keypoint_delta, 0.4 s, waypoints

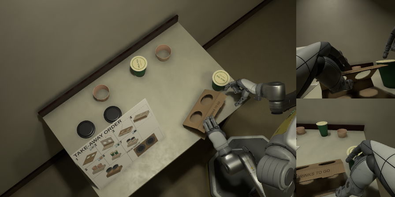R 372 1643 609, -49 83 -26, -46 1 89, 50, tips 11 5 134, 16 96 135, 7 47 80, -11 43 71. L 280 1673 490, -11 53 84, 58 72 -38, 32, tips 15 -27 134, 24 -75 135, 6 -75 136, -11 -75 131. Base. Camera 1785, -2 94 34, 100 2 0

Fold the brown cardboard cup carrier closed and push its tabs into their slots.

R384482492560502481538517454t500501500m500500500r500500500 L501505498507505497500501501t500500500i500500500m501500500r500501500 B500500500
